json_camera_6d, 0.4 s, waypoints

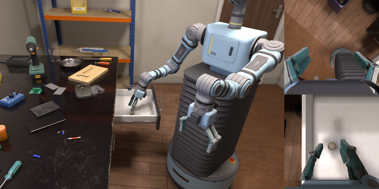R -67 81 1416, -40 80 45, -6 -51 86, 51. L 200 169 786, -5 86 51, -66 -41 63, 120. Camera 1355, 5 -86 -51
{"right": {"position": [-0.067, 0.081, 1.416], "rotation": [-0.914, -0.317, -0.254, -0.062, -0.509, 0.859], "gripper": 0.051}, "left": {"position": [0.200, 0.169, 0.786], "rotation": [-0.749, 0.306, -0.587, -0.661, -0.408, 0.630], "gripper": 0.120}}

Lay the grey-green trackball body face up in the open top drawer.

{"right": {"position": [-0.084, -0.015, 1.341], "rotation": [-0.867, -0.397, -0.300, -0.062, -0.513, 0.856], "gripper": 0.051}, "left": {"position": [0.200, 0.169, 0.786], "rotation": [-0.749, 0.305, -0.588, -0.661, -0.408, 0.630], "gripper": 0.120}}
